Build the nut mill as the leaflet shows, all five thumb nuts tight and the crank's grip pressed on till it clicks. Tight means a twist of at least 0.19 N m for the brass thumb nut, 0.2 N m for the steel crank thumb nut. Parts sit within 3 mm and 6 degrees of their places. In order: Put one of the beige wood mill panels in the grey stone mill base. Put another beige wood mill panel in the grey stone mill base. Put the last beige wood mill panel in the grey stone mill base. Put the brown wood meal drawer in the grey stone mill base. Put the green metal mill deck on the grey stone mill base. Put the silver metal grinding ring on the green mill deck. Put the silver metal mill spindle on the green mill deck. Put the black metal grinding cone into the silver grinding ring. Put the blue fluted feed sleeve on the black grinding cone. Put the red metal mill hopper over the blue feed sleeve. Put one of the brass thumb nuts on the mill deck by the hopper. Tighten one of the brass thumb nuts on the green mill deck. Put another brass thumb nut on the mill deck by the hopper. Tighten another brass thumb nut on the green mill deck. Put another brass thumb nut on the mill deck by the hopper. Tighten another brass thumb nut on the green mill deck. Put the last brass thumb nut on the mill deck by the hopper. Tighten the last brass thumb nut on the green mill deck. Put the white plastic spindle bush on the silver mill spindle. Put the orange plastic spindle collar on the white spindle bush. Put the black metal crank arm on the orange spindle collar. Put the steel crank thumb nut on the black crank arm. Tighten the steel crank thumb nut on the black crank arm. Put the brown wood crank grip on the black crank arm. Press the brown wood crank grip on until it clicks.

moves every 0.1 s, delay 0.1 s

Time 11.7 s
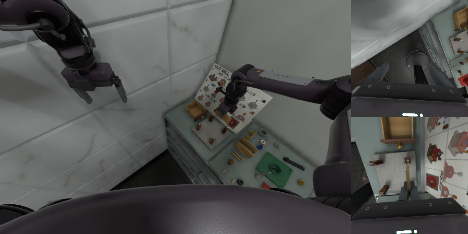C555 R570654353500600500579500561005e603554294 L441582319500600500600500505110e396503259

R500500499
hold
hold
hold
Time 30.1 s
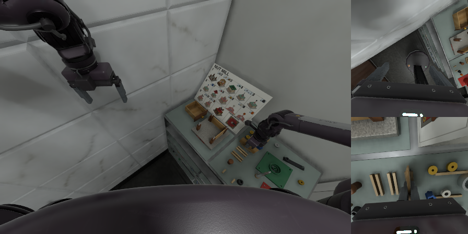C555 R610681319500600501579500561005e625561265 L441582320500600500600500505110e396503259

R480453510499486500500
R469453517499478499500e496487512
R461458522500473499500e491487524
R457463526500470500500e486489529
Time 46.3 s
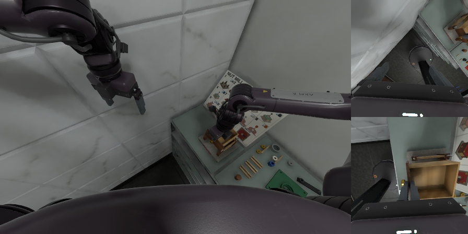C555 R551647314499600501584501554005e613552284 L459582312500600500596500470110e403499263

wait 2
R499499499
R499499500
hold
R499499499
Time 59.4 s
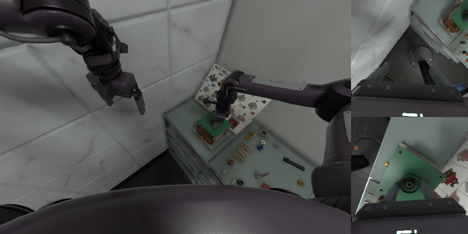C555 R559656344501600499530500596058e603557294 L459582312500600500596500470110e403499262

hold
hold
hold
hold
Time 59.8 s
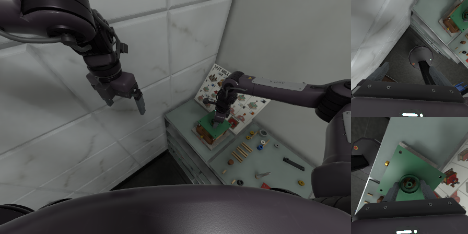C555 R559656344501600500529500596058e603557294 L459582312500600500596500470110e402499262

hold
hold
hold
R500497498
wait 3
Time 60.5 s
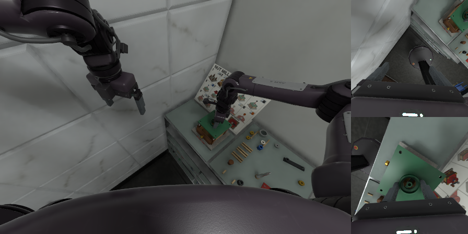C555 R559656344501600500529500596058e603557294 L459582312500600500596500470110e402499262

R499499498
R499501497
R498502496
R498502497
R499501498
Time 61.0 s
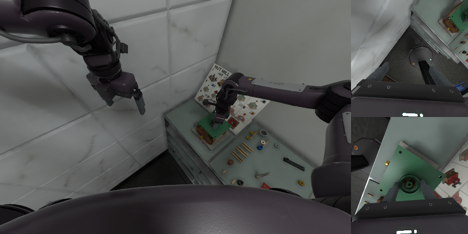C555 R558658343501600500529500596058e603557294 L459582312500600500596500470110e402499262

R500501499
R500501499
R499501498
R499500498
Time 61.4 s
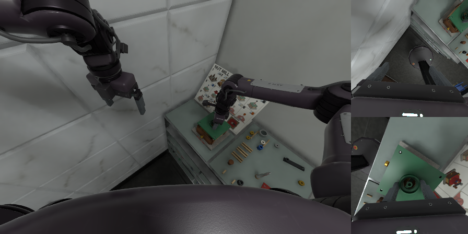C555 R558659343501600500529500596058e603558294 L459582312500600500596500470110e402499262

R499501498
R500502499
R500503499
R499503499
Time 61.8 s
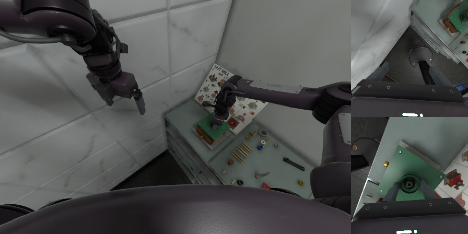C555 R558661343501600500529500596058e603559294 L459582312500600500596500470110e403499262

R499504498
R500503498
R500503498
R500503499500500500510
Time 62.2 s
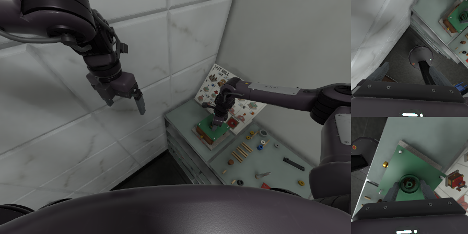C555 R558663343501600500529500596058e602560294 L459582312500600500596500470110e403499262

R499504499
hold
hold
hold
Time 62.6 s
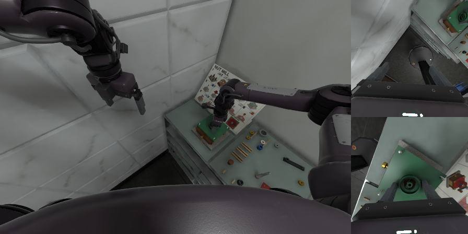C555 R558665344500600500529500596068e602561295 L459582312500600500596500470110e403499262

hold
hold
R500488498
R502476498500501500500
R511470495500507500500
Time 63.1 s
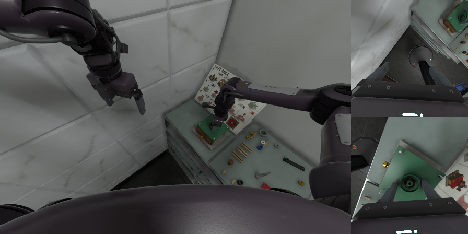C555 R558661343501600500529500596068e602560294 L459582312500600500596500470110e403499262

R522471490500514500497
R537480484500524500500e526492475
R549492481500532500500e528496470
R555504482500535500500e526502467
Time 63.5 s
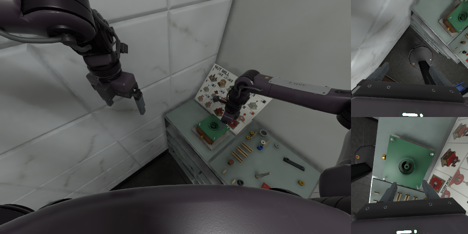C555 R571651339501600500555500584068e612555287 L459582312500600500596500470110e403499262

R556511486500536500500e520504472
R556516490500537500500e515504476
R556517494500537500500
R555517498500536500500
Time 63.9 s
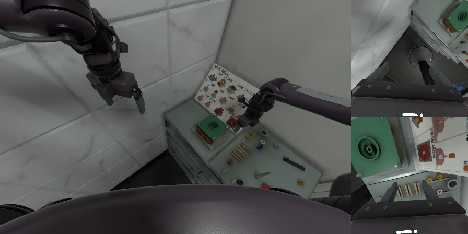C555 R595656334500600500591500542065e621556273 L459582312500600500596500470110e402499262

R555517501500535499500
R554519504500535499500
R553520507501535500500
R551521509501534500500
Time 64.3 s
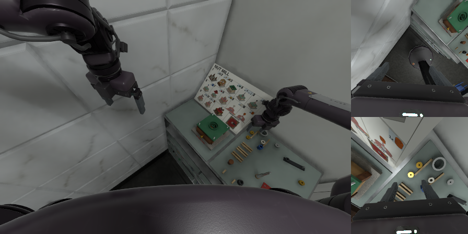C555 R620665335500600499599500488065e623559270 L459582312500600500596500470110e402499262

R548520512500531499500
R540517512500526499500
R531514510501521499500
R521509506501515499500
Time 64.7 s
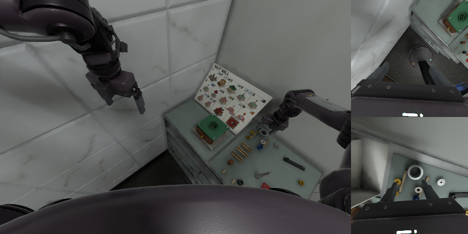C555 R640674340500600499585500447065e616567278 L459582312500600500596500470110e402499262

R513504503500509499500
R506501500500504499500
hold
R499499498
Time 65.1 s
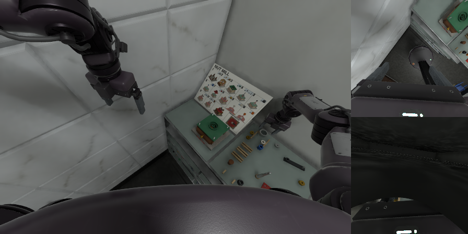C555 R646676342500600499577500437065e608573286 L459582312500600500596500470110e402499262

hold
hold
hold
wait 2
R497497497
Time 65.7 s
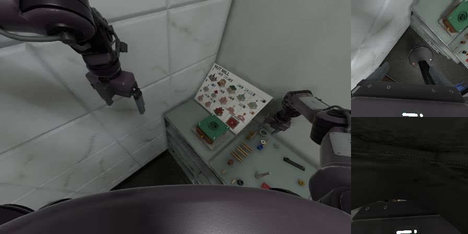C555 R646676342500600500578499437065e608573286 L459582312500600500596500470110e402499262

hold
R497498497
hold
hold
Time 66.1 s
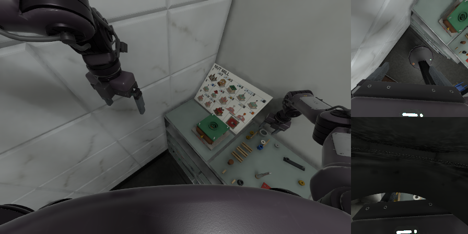C555 R645676342500600500578499437065e609573285 L459582312500600500596500470110e402499262

R498507497
R499516496
R499517496e480517511
R498512498
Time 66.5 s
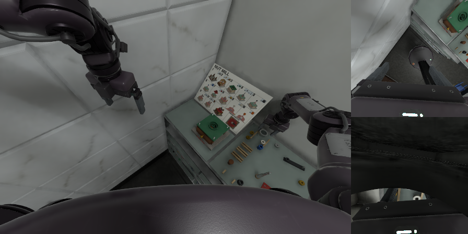C555 R645680342500600500578500437065e606576287 L459582312500600500596500470110e402499262

R498505498501500500500
hold
hold
R498498498500500500460
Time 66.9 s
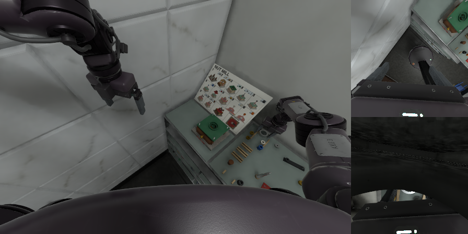C555 R646684342500600500578500437065e602580288 L459582312500600500596500470110e402499262

R498498498500500500460
R497498498500500500460
hold
R497498497500500500460
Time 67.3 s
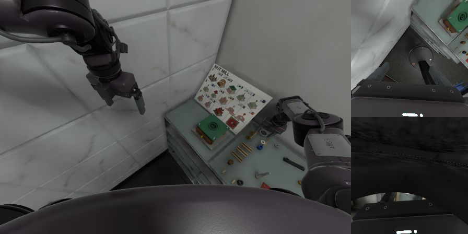C555 R646684342500600500578500437061e601580289 L459582312500600500596500470110e402499262

R498498497500500500460
R498498497500500500490
R498498497500500500490
R498498497500500500490
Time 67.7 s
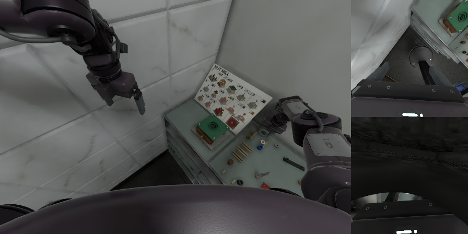C555 R645684342500600500578500437049e601581289 L459582312500600500596500470110e402499262

hold
hold
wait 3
R498487497
R496475496
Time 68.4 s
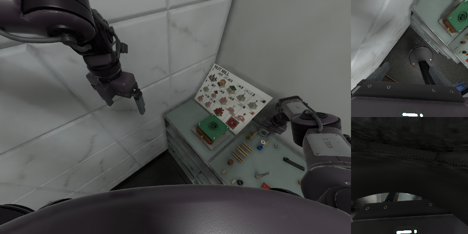C555 R645684342500600499578500437049e601581289 L459582312500600500596500470110e402499262

R489467494501497500500
R482464492501493500500
R477463490501491501500
R466467488501487501500
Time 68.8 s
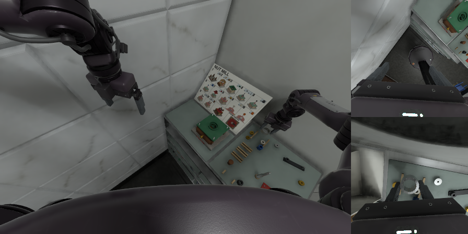C555 R641670340500600501581500442049e616569278 L459582312500600500596500470110e402499262

R457470487501483501500
R449474487501480501500
R444478488501478501500
R441481491502476501500
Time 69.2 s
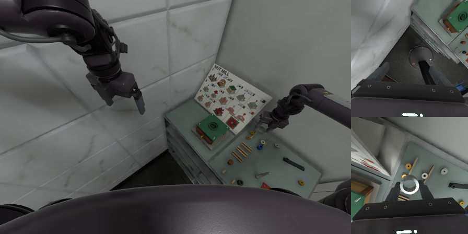C555 R622658335499600503594502465049e625561265 L459582312500600500596500470110e402499262

R440483494502475501500
R439485498502475501500e497497508
R439486502503475501500e493496518
R440488505503476500500e490500522
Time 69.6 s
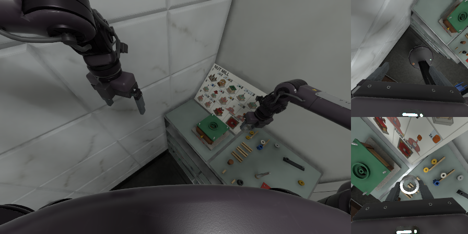C555 R596651333497600506600503503049e625559264 L459582312500600500596500470110e402499263

R442492508502477500500e485504529
R444500511502477500500e481506533
R448507515503478500500e478507534
R456510515503482500500
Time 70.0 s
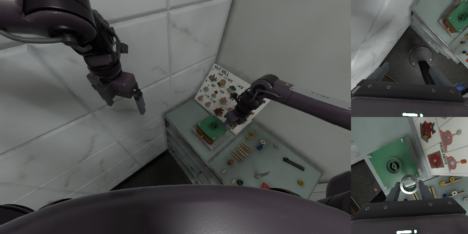C555 R572650338495600508593502538049e620560275 L459583312500600500596500470110e403499263

R464510513503486500500
R477510507502491500500
R489509502501495500500
R497506500
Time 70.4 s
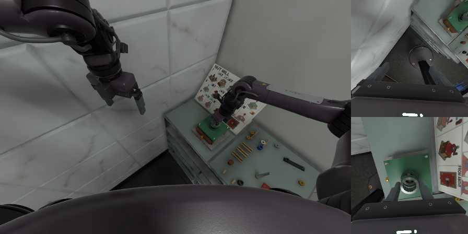C555 R559655342493599509584500554049e612563284 L459582312500600500596500470110e403499262

R499502499
hold
hold
R499499499
hold
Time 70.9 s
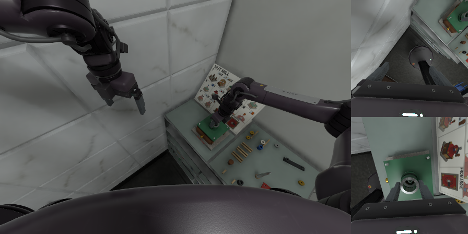C555 R558657343493599510583500555049e611564285 L459582312500600500596500470110e402499262

hold
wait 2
R500499499
R501500500
hold
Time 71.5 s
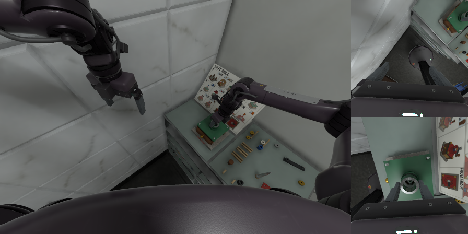C555 R558657343493599510583500555049e611564285 L459582312500600500596500470110e403499262

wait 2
R500499499
R499502500
R499504500
R499504500
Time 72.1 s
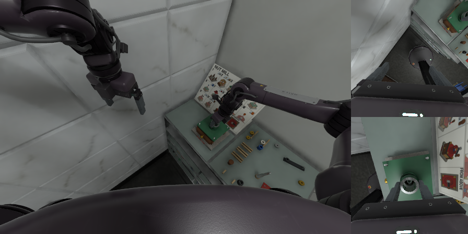C555 R559658344493599510584500555049e611565286 L459582312500600500596500470110e403499262

R499503500
R500502499
R500501498
R501500497
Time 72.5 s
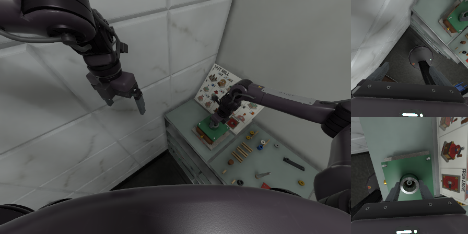C555 R558660344493599510583500555049e611565286 L459582312500600500596500470110e403499262

R501501497
R500501498499500499500
R500502498497500497500
R500502499495500496500
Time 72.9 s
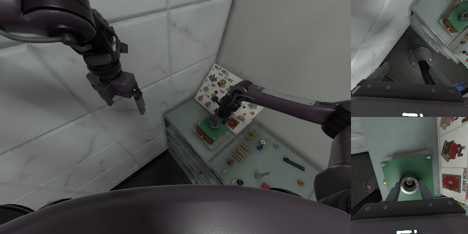C555 R559660343493599509583500555049e610566286 L459582312500600500596500470110e403499262

R499502499494500496500
R499502500494500496510
R499501500497500498509
R499500499499500499500
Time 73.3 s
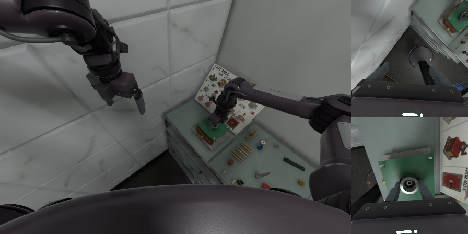C555 R559662344499600501583500555049e605566291 L459582312500600500596500470110e403499262

hold
hold
hold
hold
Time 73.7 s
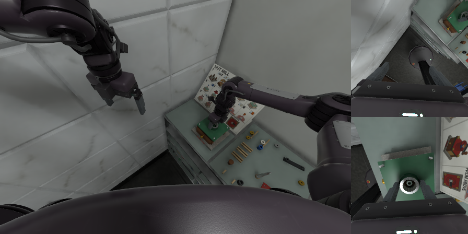C555 R558662344500600500583500555058e604566292 L459582312500600500596500470110e403499262

R499499499
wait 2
R500487499
R501475497e504487499
R508470489e512479493
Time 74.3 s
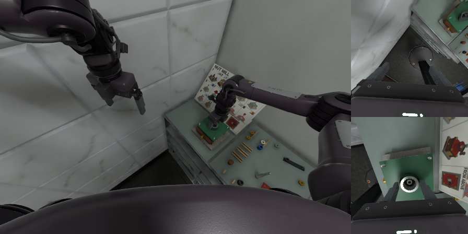C555 R558658344500600500583500555058e604566292 L459582312500600500596500470110e403499262

R516472478500499500468e520477484
R526482465e527484474
R534493455500499500500e533492461
R539499450e533498453
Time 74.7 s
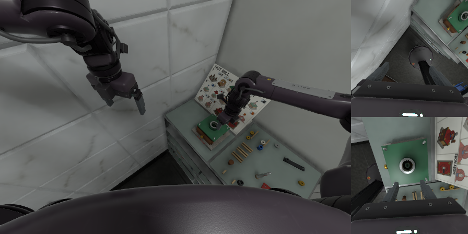C555 R567649332500600500583500556058e614556284 L459582312500600500596500470110e403499262

R539500451500499500500e529496450
R538502451499498500500
R537502451499498500500
R537504451
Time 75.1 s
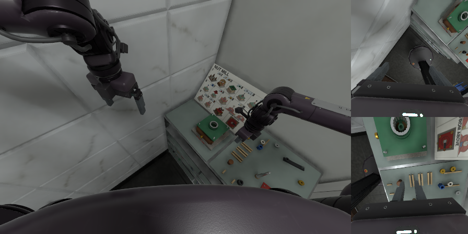C555 R584650312500600500582500558026e627556261 L459582312500600500596500470110e402499263

R536506451500499500500
R536506452500498500500
R535506453
R531505459
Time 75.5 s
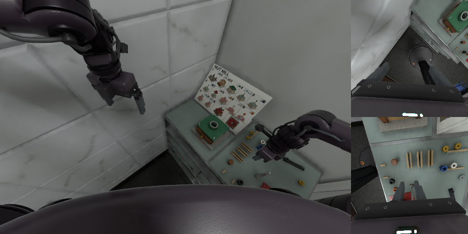C555 R601652291500600500580500560026e631554234 L459582312500600500596500470110e402499263

R525504467500499499500e493496461
R517503477
R510501486
R505500492
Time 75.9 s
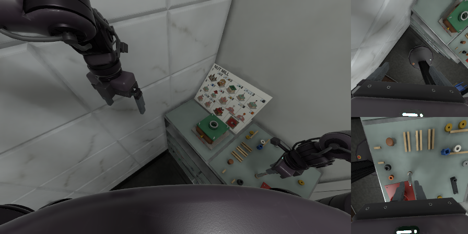C555 R611654279500600500580500560026e628551216 L459582313500600500596500470110e402499263

R501500496500500500500
hold
hold
hold
R500505499500505500500
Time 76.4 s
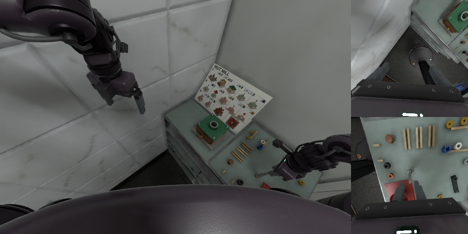C555 R612654277500600500580500560026e628551213 L459582313500600500596500470110e402499263

R501511498500509500500
R501515499500506500500
R500516499500502500500
R499513499
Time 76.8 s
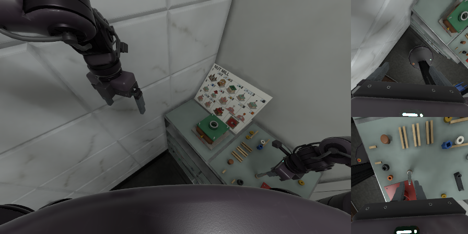C555 R612659277500600500584500554026e628551216 L459582313500600500596500470110e403499263

R499508498
R499504498
hold
hold
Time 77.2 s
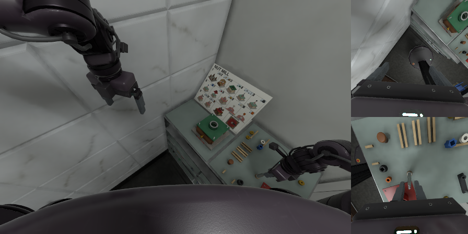C555 R612663277500600500584500554026e629551218 L459582313500600500596500470110e402499263

R499498500500500500474
hold
hold
hold
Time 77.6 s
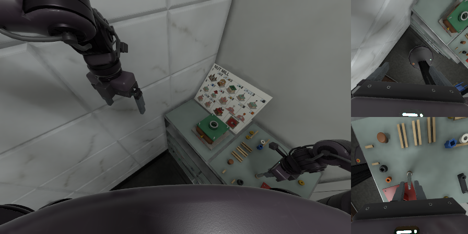C555 R612663277500600500584500554026e629551218 L459582313500600500596500470110e402499263

hold
hold
hold
hold
R499488500
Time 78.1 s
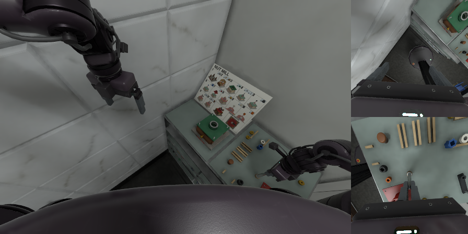C555 R612663277500600500584500554007e629551218 L459582313500600500596500470110e402499263

R496477503
R487472513
R477474525500499500500
R469477537
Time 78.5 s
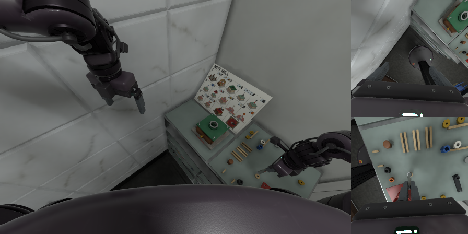C555 R609654282500600500584500554007e629551218 L459582313500600500596500470110e402499263

R465480544500498500500
R463481545
R462481545500498500500
R462481544500498500500e493502562
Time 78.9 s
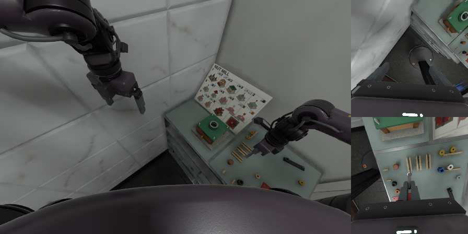C555 R593645300500600500583501556007e631554238 L459582313500600500596500470110e402499263

R462482543501498500500e487498561
R462484544501498500500e482495560
R462486544500498500500e475486559 Le501501502
R462487545500498500500e468475557
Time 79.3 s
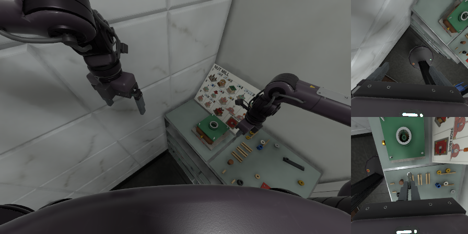C555 R577639320500600499581501558007e626554264 L459582312500600500596500470110e402499263

R464487544501498500500e463471551
R468490538e464473541
R474493530501499500500e469481531
R483495520501499500500
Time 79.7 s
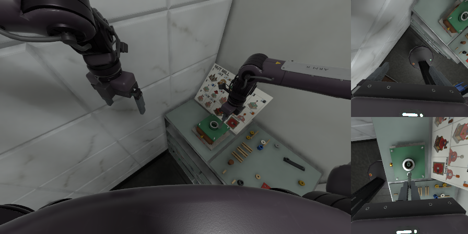C555 R563634338500600499580500560007e612542285 L459582312500600500596500470110e403499262

R489497511
R495499504
R499500501
hold
